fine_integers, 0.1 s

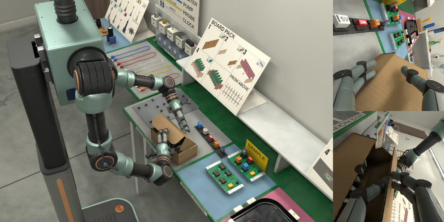R 380 -24 133, 42 91 0, -29 13 95, 0, tips 0 -3 143, 12 12 144, -12 12 145. L 492 0 101, 10 -83 -55, -27 -56 79, 51, tips 0 34 145, 12 -33 147, -12 -35 147. Base. Camera -51 -1138 1341, 27 69 -67, 93 -37 0
38003,-2431,13321,1097,19082,17801,0,0,-347,14324,1151,1160,14420,-1152,1159,14537,49158,12,10075,21543,-2354,2711,5120,0,3442,14529,1152,-3289,14651,-1151,-3487,14658,0,0,0

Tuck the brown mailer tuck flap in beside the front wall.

38156,-2345,13189,1135,19201,17738,0,0,1394,13199,1151,-128,13911,-1152,-741,13641,48990,26,10048,21552,-2303,2630,4912,0,3452,14526,1151,-3300,14644,-1152,-3043,14579,-3,-1,4
